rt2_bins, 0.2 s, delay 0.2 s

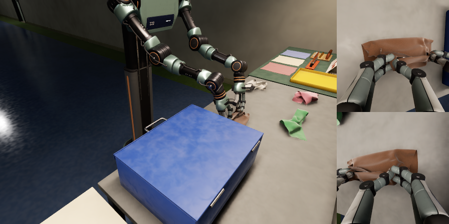R 673 -74 879, 34 27 -90, 5 -96 -27, 0, tips 0 -6 146, 12 4 147, -12 6 147. L 665 63 879, 32 -32 -89, -6 -95 32, 0, tips 0 5 146, 12 -5 147, -12 -6 147. Base. Camera 992 -914 1458, -56 63 -54, 75 66 0

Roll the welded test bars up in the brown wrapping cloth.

0 132 129 124 127 129 128 255 128 128 128 128 128 128 128 128 128 132 128 125 130 130 128 255 128 128 128 128 128 128 128 128 128 128 128 128
